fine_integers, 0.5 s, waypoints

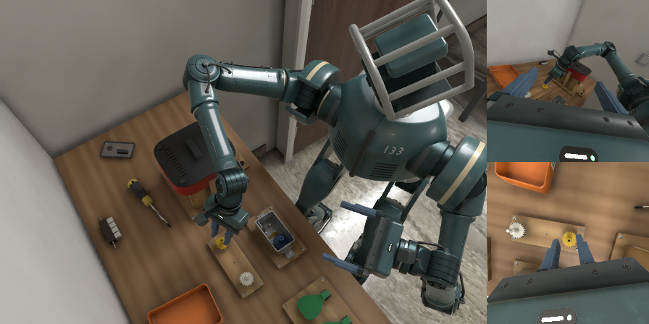R 498 -185 79, 34 3 -94, 9 -100 0, 31. L 384 68 294, 25 -97 -7, -95 -26 17, 110. Base. Camera 729 133 1090, -38 -35 -85, -63 77 -4
49788,-18487,7914,-30791,-1445,-5387,3109,38385,6824,29357,15085,-9805,12361,11000,0,0,0

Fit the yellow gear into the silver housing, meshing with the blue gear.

49714,-18526,4818,-30804,-1599,-5512,3110,38385,6823,29358,15083,-9804,12362,11000,0,1,0
